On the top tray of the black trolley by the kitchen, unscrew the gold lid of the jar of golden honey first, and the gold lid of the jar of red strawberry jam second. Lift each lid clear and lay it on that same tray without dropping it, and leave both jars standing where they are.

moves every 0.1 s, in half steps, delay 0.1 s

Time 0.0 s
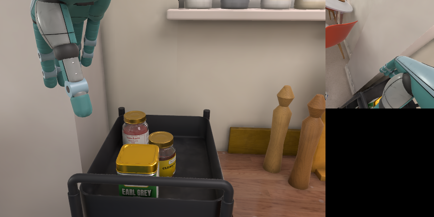C523 R467528336500600500445500583114t518487647i525624648m505625649r485625645l467623622e392440273

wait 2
Ri501500500r500488501l500497501
Ri502500500m502500500r500451492l502474508
Ri503500500r502431465l507437495
Rm502500500r503444438l509430461
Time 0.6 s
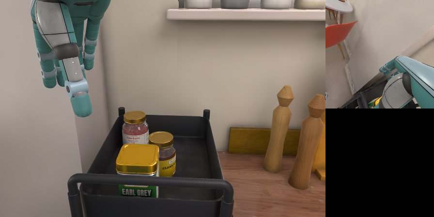C523 R467528336500600500445500583114t518487647i527624649m506625649r485587641l468603629e392440273

Rr503476447l506458446
Rl501490460
Rl500501486
Ri500499500r500500498l500501494
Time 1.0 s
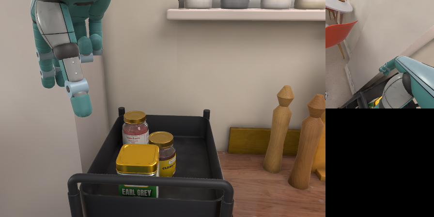C523 R467528336500600500445500583114t518487647i528624648m507625649r488548580l474545575e392440273

R503504508t500503501i500494501m500496500
R511510519500498500500t500507501i500491501m500493500
R522520536500496500500t500510501i500490500m500490500
R531530552500494500500t500510500i500490500m500490500
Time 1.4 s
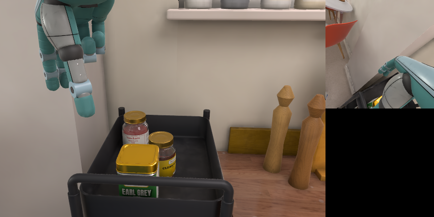C523 R469529338500600500444500583107t518493648i528615650m507619649r488548579l474546572e393440274

R542542568500494500500t500510500i500490500m500490500
R548548581500494500500t500510500i500490500m500490500
R553550588t500511500i500496500m500489500
R554552589502496499500t500504500i500496500m500495500
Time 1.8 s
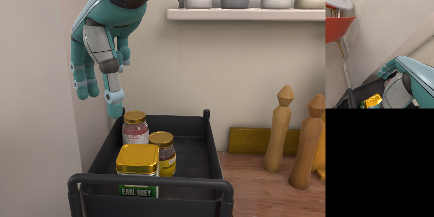C523 R477538352499600499441500580077t518508648i528602649m507603649r488548579l474546572e408445283

R554552589502496499500t500503500i500496500m500495500
R554552589502494499500t500503500
R554552589502494499500
R554552589502494499500t500503500i500498500m500498500l501500499
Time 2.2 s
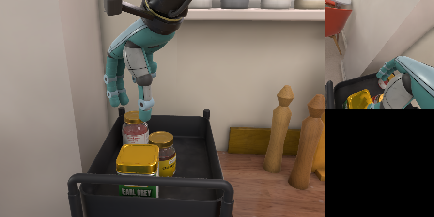C523 R486546366499600499438500579069t518511648i528598649m507599649r488548579l474546572e419451292

R550548584502496499500t500510499i500494499m500494499r500501497l501501497
R546542578502496499500t500501500i500499500m500499500r500501500l500500499
R536534563502496499500i500503500m500502500r500500501l500500501
R523524545503496498500
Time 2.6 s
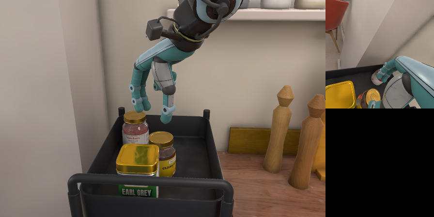C523 R496555381499600499436500577062t518516648i528596649m507596649r488548578l475547570e432460303

R506512527503496498500t500498500
R495502513
hold
hold
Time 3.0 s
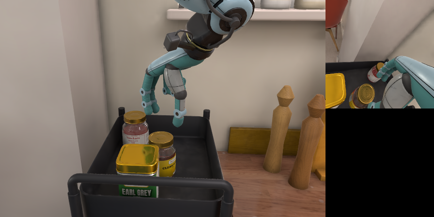C523 R501558386499600500434499575067t518514648i528598649m507598649r488548579l475546571e434463307

hold
hold
hold
R497500502
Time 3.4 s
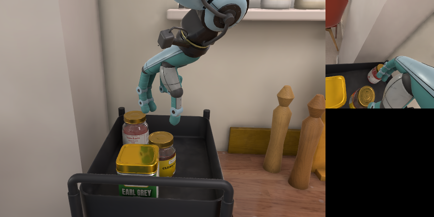C523 R499557385500600501434500575067t518513648i528598649m507598649r488548579l475546571e431461306

R497500502
hold
hold
hold
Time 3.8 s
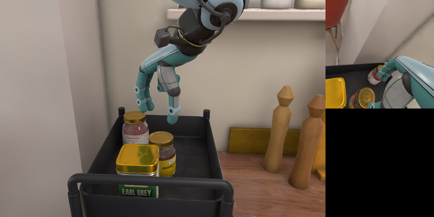C523 R498557385500600501434500575067t518513648i528598649m507598649r488548579l475546571e432462306

R505516497t500502500i500499500m500499500
R505530494t500503500
R508548490498498501500t500510499i500495500m500496499r500500498l500500498
R509554492t500501500i500499500m501500500r499500500l501500500
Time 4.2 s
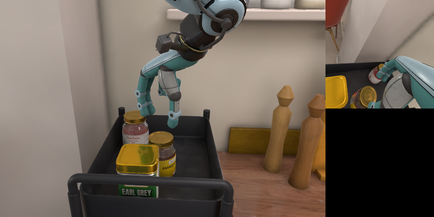C523 R498560385500600500434500575064t518516648i528598649m507597649r488548579l475546571e434463307

R505550494i500499500m500499500r500500501
R501540497m500500501r500500501l500500501
R497522499
R493508500499500498500
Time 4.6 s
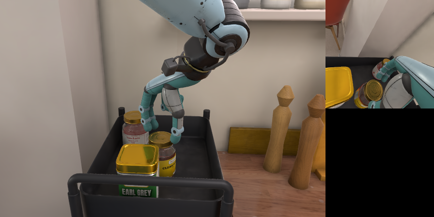C523 R500569384499600500434500575062t518516648i528596649m507596649r488548579l475546571e438467308

hold
R490496500
hold
hold
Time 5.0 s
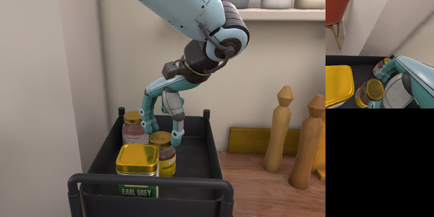C523 R500570384499600499434500575062t518516648i528596649m507596649r488548579l474546571e436466308

hold
R496496501
hold
hold
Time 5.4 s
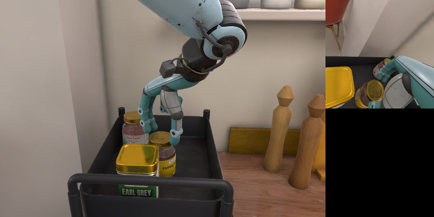C523 R499569383500600499434500575062t518516648i528596649m507596649r488548579l474546571e436465308

R498500501
hold
hold
Rt500504500i500497500m500496500
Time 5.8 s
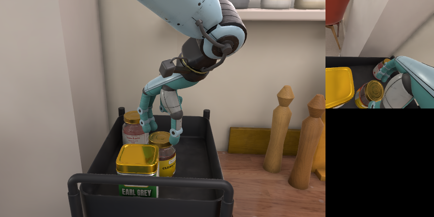C523 R499569384500600499434500575062t518516648i528596649m507596649r488548579l474546571e436466308

Rt500507500i500493500m500493500
Rt500505500i500490500
Rt500504500i500495500m500495500
Rt500504500i500501500m500495500
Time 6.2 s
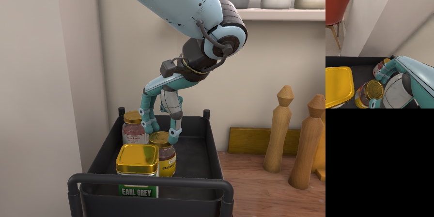C523 R499569384500600499434500575050t518521648i528589649m507589649r488548579l474546571e437466308

Rt500505499i500497499m500497499
Rt500505499i500495499r500500498l501500498
Rt500506499i500494500m500497499r500500497
R497504499t500506499m500497499l501501497
R497510499t501506499i499496499m500496499r500501497l500501498
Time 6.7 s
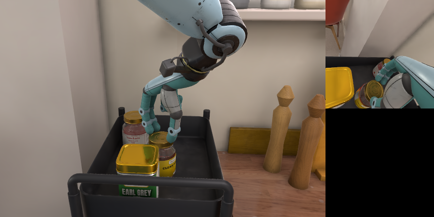C523 R499569384500600499434500575041t518527647i528585649m507586649r488548577l475546569e437466308

R497516499t501505499l500501498
R500520500t501506499i500496499m500496499r500501498
R500522500t501507499i500496500
Rt501509499m500495499r500500499l500500499
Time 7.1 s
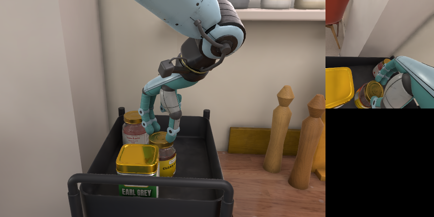C523 R499569384500600500434500575039t518527647i528583648m507585648r488549574l475548567e437467308

Rt501510499i500496500r500500499
Rt502511498i500496500m500495499
Rt502513497i499495499m500494498r500501499l501500499
hold
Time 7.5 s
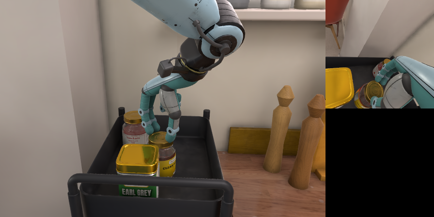C523 R499569384500600500434500575039t517527647i528583649m507585649r488549573l474548566e439468309

R505522494t502514497i499494499m500493498r500500498
R514522485t502515497i499494499m500492498l500500499
R526524475
R540524463t502516496i499492499m500490497r499501499
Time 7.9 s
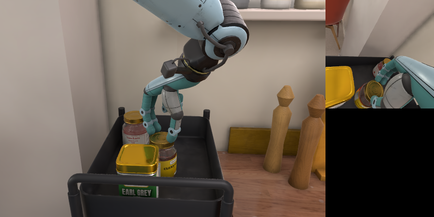C523 R501569382500600500434500575038t518529647i528583648m507586649r488549571l474548565e441469309

R547524456t502517496l500501499
R548526450t502518496i499491499m500489497r500501499
R545526445t502519495i499490498
R543526442t502520495m499488496r500500499l501500499
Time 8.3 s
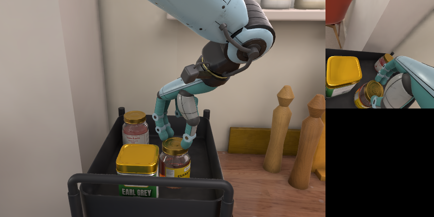C523 R509569374499600501434499575038t517529647i528583649m508586649r488550570l474549564e445471305

R538528438t503521495i498489498m499487496
R531528435t503522494r500500499
R526528431t503523494m500486496r500501499l500500499
R522530429t503524493i499488497m500486495
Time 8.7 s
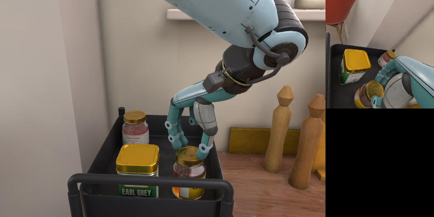C523 R515569365500600501434499575038t517529647i528583649m507586649r488550569l475549563e448471302

R519530429t504525493i499487497m500485495r500501499
R519534432t504526492
R519536439t505528492i498486497m500484495r500500499l500501499
R517542450
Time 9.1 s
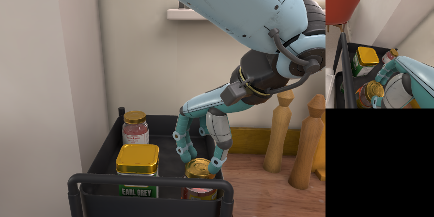C523 R519569354500600501434499575038t516529647i528583648m507586649r488551568l474549562e449471297

R513544462t505529491r499500499
R509544474t505530490i498485496m499483494r499501499
R510544479
R508544480
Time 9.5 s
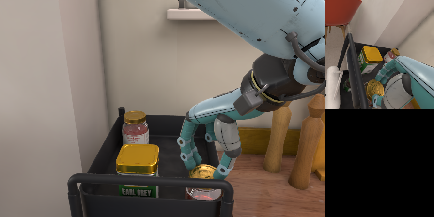C523 R520569349499600502433498575038t516532646i528586649m507589649r488551567l474550561e450471294

R509544482
hold
Rt504524492i498479496r500500499l501500499
hold
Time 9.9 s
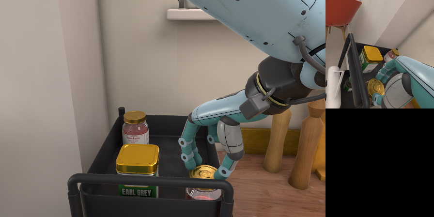C523 R521569348498600503433497575038t517536646i528590649m507593649r488551567l474550561e451471293

hold
R504546488
R503550486
R501552484
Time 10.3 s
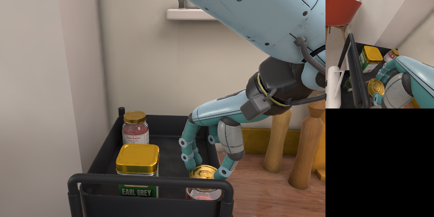C523 R521569348498600503434496575038t516536646i528590649m507593649r488551567l474550560e451472293

R503554483
R502556482
R502556482
R501556480
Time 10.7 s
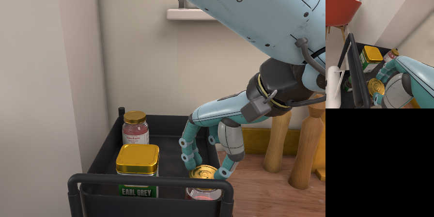C523 R521569347498600504434496575038t516537645i528591649m507594649r488551567l474550560e451471293

hold
R501556480
R499556481
hold
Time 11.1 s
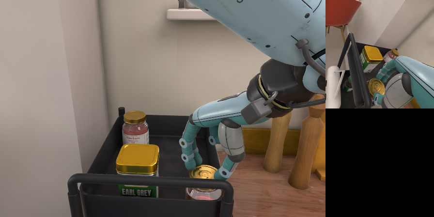C523 R521569347498600504434495575038t515538645i527592649m506595649r488551567l474550560e451471292

hold
R500556483489494495500
R500556483489486495500
R500556483489478495500
R500556483488474496500
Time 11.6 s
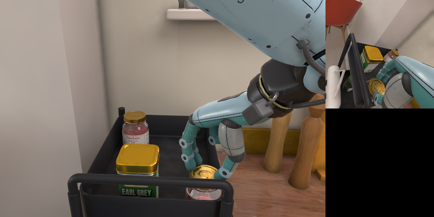C523 R521569347498600505432495573038t516538645i527592649m506595650r488551567l474550560e451472292

R500556483488472496500
R500556483488470496500
R500556483489470495500
R500558483489472495500
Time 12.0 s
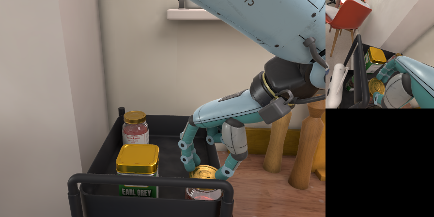C523 R521569347498600505421495561038t516538645i526593649m505595650r488551567l474550560e455475295

R501556484488472493500
R501556484488472493500
R501556484488470493500
R500556483490470492500
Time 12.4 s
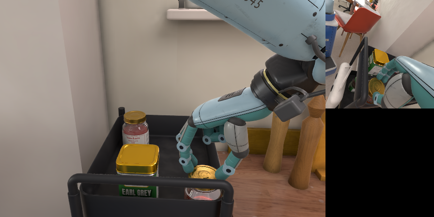C523 R521569347498600504413496550038t517538645i526593649m505595650r488551567l474550560e456477297

R499554484490468492500
R499556484491462494500
R500556483491458494500
R500556483491454494500
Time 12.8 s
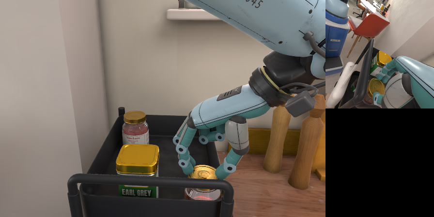C523 R521569348498600504406497535038t516537645i525592649m504594649r488551567l474550560e457479300

R499554484490454492500
R500554486490456492500
R500554486493456493500
R501554487494458495500
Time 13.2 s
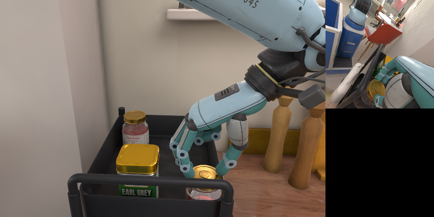C523 R521569347498600503400498509038t511535646i526588648m505592649r488551567l474550560e458482304

R500554486494456495500
R500554486494456495500
R501554487494462495500
hold
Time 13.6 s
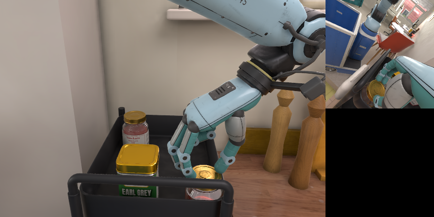C523 R520569348498600502401499485038t512532646i526586648m504589649r488551567l474550560e457483308

hold
hold
hold
R504548488
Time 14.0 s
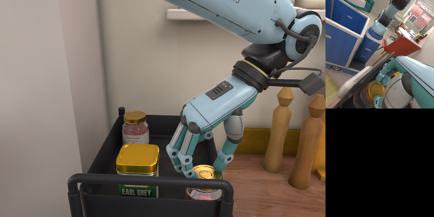C523 R520569348499600501403499476037t510531646i526585648m505588648r488551567l474550560e457483310

R503534491
R501524494
R501518497
R502514499498498497500
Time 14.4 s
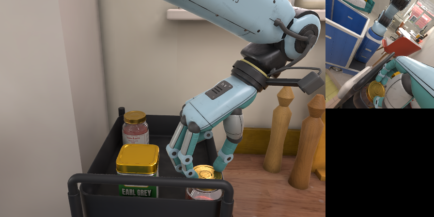C523 R520569348499600501403499476037t511531646i527584648m505587648r488551567l474550560e457483310

R501512502
R499514513498502497500
R496516529498512497500
R495516549501520497500
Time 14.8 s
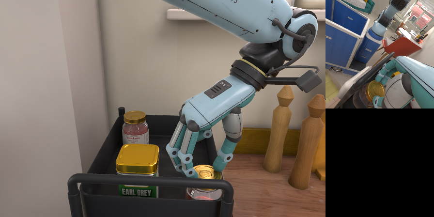C523 R520569349499600499403499476037t514530647i528584648m507587649r488551567l474550560e457483311

R492518566501524497500
R487518577502524499500
R480520584500524500500
R471518582502524499500
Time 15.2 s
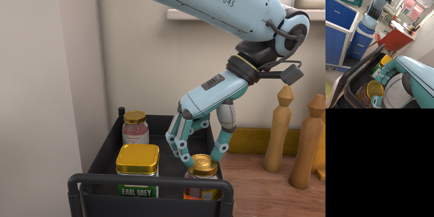C523 R519569360500600499401500490037t516530647i528583648m507586649r488551567l474550560e457485314

R465518580502524499500
R453518573502524499500
R442518568500524500500
R432518561500524500500
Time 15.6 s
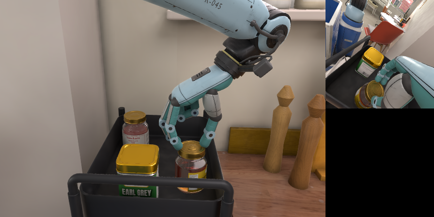C523 R514569374500600499400501505037t516529647i528582648m507585649r488551567l474550560e455486319

R427518552501524502500
R430518543503524501500
R440518533503524501500
R457518522501520502500
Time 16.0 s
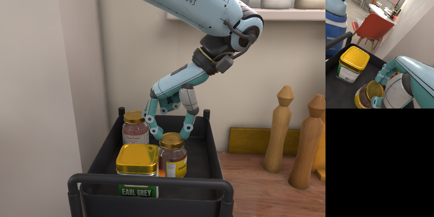C523 R503569383501600499402501519037t516528647i528581648m507585649r488551567l474550560e448480320

hold
hold
hold
hold
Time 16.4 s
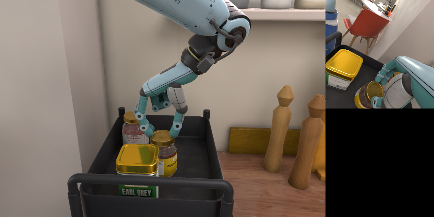C523 R499569385501600500403501526037t515528647i528581648m507585649r488551567l474550560e446478320

R503506501
Rt505530491
R501502502t504520495i499494499m500491497r500499502l501499502
R498496501500502500500t503501500i500506501m501504500r500499505l501498506
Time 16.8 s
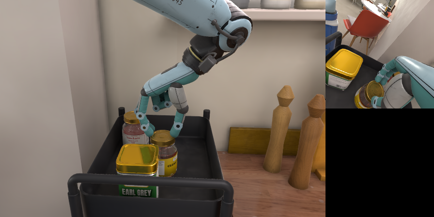C523 R500569385500600500403500526037t516528647i528582648m507585649r488551567l474550560e447479320

R496492501499506498500t502486501i500515501m501512500r500496508l500499506
R493490500499510498500t501482501i500516501m501513500r500498508l501497505
R487488499501522497500t500482500i500514500m500509500l501498504
R484484499501540497500t500494500i500504500m500503500r500500503l501499503
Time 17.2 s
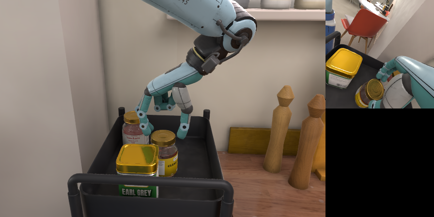C523 R501569385499600499405500530065t518515648i528597650m508598649r488547576l475546568e445478319

R482486498501568497500t501500500i500499500r500500502
R482486498501594497500t500502500l500501502
R483488500501610497500
R486490500502616499500
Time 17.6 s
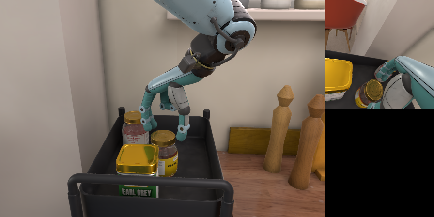C523 R501568385499600498427501568068t518513648i528598649m508599649r488548578l475547571e437468311

R488494501502618499500
R493496500502618496500
R498498501501618497500
R501500502501614497500t500502500i500499500m500498500
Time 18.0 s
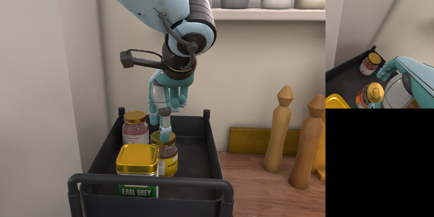C523 R499567385499600499491501600068t518513648i528598649m508599649r488548579l474547571e423457300

R507502503502598499500t500503500m500499500
R512506504502576499500t501513499i500494499m500494499r500501498l500500498
R519508506502544499500t500502500i500498500m500498500r500501500l501500500
R526512506500520500500t500509500i500495500m500495500r500500499l501500499
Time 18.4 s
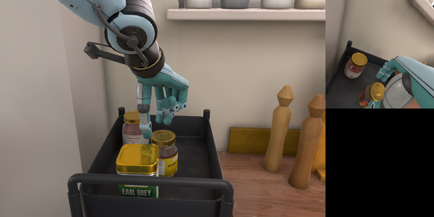C523 R496565385500600500546500589056t518521648i528594649m508595648r488548578l474547570e414452297

Rt499495500i500501500m500501500r500500501l500500501
Rm500501500
Rt500494500r500500501
R496498501
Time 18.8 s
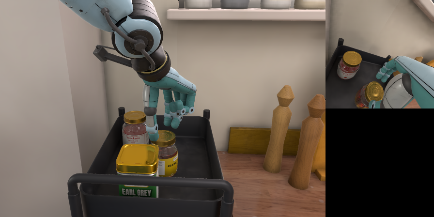C523 R500567385499600500550500586060t517517648i528595649m508595649r488548578l474547571e415452298

R497508499i500501500m500501500
R502518499499500498500
R506524498
R509524499499500498500
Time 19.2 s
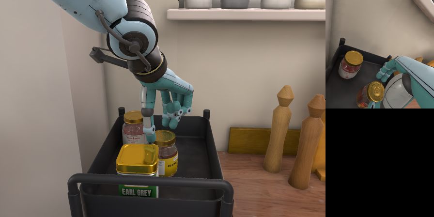C523 R499568385500600500550500586062t518516648i528596649m508596649r488548579l474547571e415453299

R503514501
hold
hold
R497498499
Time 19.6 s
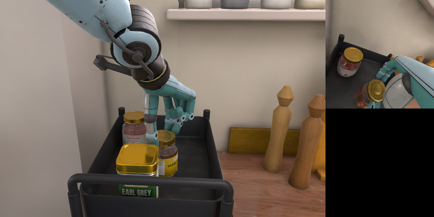C523 R500571385501600500550500586062t518516648i528596649m508596649r488548579l474547571e417454300

hold
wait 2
R502500499
R504500499
hold
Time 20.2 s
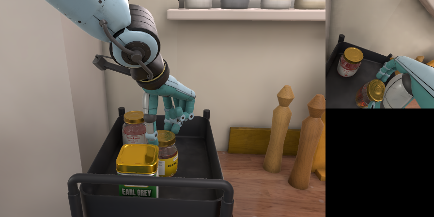C523 R500571385501600500550500586062t518516648i528596649m508596649r488548579l474547571e417454300

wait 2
R499500498
R499502498t500502500i500498500m500499500
Rt500506500i500495500m500495500
Rt500509500i500492500m500492500
